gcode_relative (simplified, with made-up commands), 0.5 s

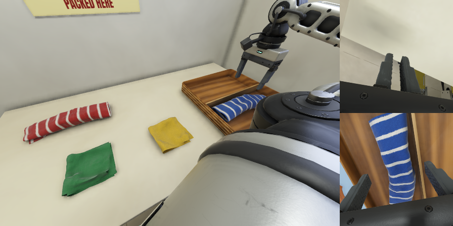R 184 -565 170, 0 0 -100, 96 -29 0, 90. L 328 314 132, -1 0 -100, -3 -100 0, 14. Base. Head -43 46. Camera 99 -55 402, 51 -48 -72, -68 -73 0

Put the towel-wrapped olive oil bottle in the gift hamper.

T1 G91 G1 X11.7 Y12.8 Z0.4 A0.4 B-0.3 C0.0 S90.2
